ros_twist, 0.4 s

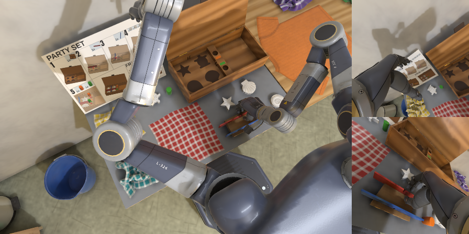R 311 -92 43, 0 0 -100, 100 -3 0, 21, tips 15 29 124, 24 65 125, 6 65 126, -10 40 66, -22 39 59. L 590 152 418, 0 0 -100, -100 0 0, 96, tips 15 12 123, 21 -106 124, 4 -106 125, -13 -107 122, -28 -104 102. Base. Camera 162 301 946, 29 -14 -95, -47 -88 -1

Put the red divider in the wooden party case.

right_twist: {linear: {x: -0.001, y: 0.000, z: -0.003}, angular: {x: 0.00, y: 0.00, z: 0.00}}
right_gripper: {position: 0.013}
right_thumb: {thumb_x: 0.000, thumb_y: 0.011, thumb_z: 0.000}
right_index: {index_x: 0.000, index_y: -0.012, index_z: 0.000}
right_middle: {middle_x: 0.000, middle_y: -0.015, middle_z: -0.003}
right_ring: {ring_x: 0.000, ring_y: 0.000, ring_z: 0.000}
right_little: {little_x: 0.000, little_y: 0.000, little_z: 0.000}
left_twist: {linear: {x: 0.000, y: 0.000, z: 0.000}, angular: {x: 0.00, y: 0.00, z: 0.00}}
left_gripper: {position: 0.096}
left_thumb: {thumb_x: 0.000, thumb_y: 0.000, thumb_z: 0.000}
left_index: {index_x: 0.000, index_y: 0.000, index_z: 0.000}
left_middle: {middle_x: 0.000, middle_y: 0.000, middle_z: 0.000}
left_ring: {ring_x: 0.000, ring_y: 0.000, ring_z: 0.000}
left_little: {little_x: 0.000, little_y: 0.000, little_z: 0.000}
cmd_vel: {linear: {x: 0.000, y: 0.000}, angular: {z: 0.000}}
